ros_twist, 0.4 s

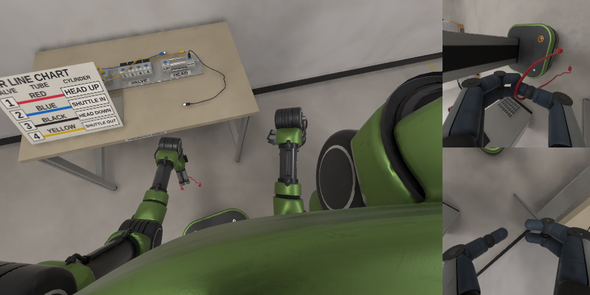R 346 -361 949, 26 7 -96, 67 71 23, 25, tips 0 -21 130, 12 21 130, -12 20 130. L 359 62 795, -65 0 -76, 76 0 -65, 0, tips 0 1 126, 12 -2 129, -12 -2 129. Base. Head -19 67. Camera 88 -20 1733, 37 -13 -92, -32 -95 0

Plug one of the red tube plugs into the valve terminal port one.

right_twist: {linear: {x: 0.000, y: -0.001, z: 0.087}, angular: {x: 0.00, y: 0.00, z: 0.00}}
right_gripper: {position: 0.025}
right_thumb: {thumb_x: 0.000, thumb_y: 0.000, thumb_z: 0.000}
right_index: {index_x: 0.000, index_y: 0.000, index_z: 0.000}
right_middle: {middle_x: 0.000, middle_y: 0.000, middle_z: 0.000}
left_twist: {linear: {x: 0.000, y: 0.000, z: 0.088}, angular: {x: 0.00, y: 0.00, z: 0.00}}
left_gripper: {position: 0.000}
left_thumb: {thumb_x: 0.000, thumb_y: 0.000, thumb_z: 0.000}
left_index: {index_x: 0.000, index_y: 0.000, index_z: 0.000}
left_middle: {middle_x: 0.000, middle_y: 0.000, middle_z: 0.000}
cmd_vel: {linear: {x: 0.000, y: 0.000}, angular: {z: 0.000}}
head: {pan: 0.00, tilt: 0.00}
